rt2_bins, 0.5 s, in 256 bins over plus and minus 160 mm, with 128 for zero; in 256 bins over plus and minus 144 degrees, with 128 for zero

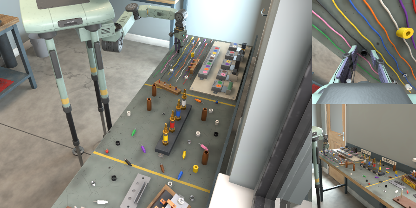R 700 0 877, 0 -1 -100, 7 -100 1, 36. Base. Camera -139 -1570 1854, 30 71 -64, 92 -39 0

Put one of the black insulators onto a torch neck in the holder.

0 128 128 126 128 128 128 222 128 128 128
